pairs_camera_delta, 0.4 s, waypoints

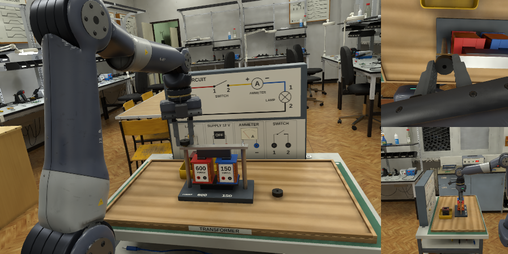R -17 40 814, 10 96 27, 99 -12 5, 27. Camera 1294, -10 -96 -27

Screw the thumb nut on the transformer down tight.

position x=-1 y=+0 z=+0 rotation rx=+1.8 ry=+16.1 rz=+4.4 grip=-2
